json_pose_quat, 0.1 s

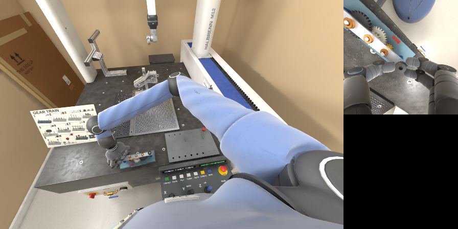R 523 206 66, 1 1 -100, -57 82 0, 21, tips 0 -23 158, 15 20 160, -15 19 159. Base. Camera 133 -24 872, 63 -19 -75, -28 -96 0
{"arm": {"position": [0.523, 0.206, 0.066], "rotation": [0.005, -0.300, 0.954, 0.001], "gripper": 0.021, "thumb": [0.000, -0.023, 0.158], "index": [0.015, 0.020, 0.160], "middle": [-0.015, 0.019, 0.159]}, "base": [0.000, 0.000, 0.000]}

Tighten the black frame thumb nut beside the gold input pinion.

{"arm": {"position": [0.523, 0.206, 0.067], "rotation": [0.005, -0.494, 0.869, 0.001], "index": [0.015, 0.021, 0.160]}}
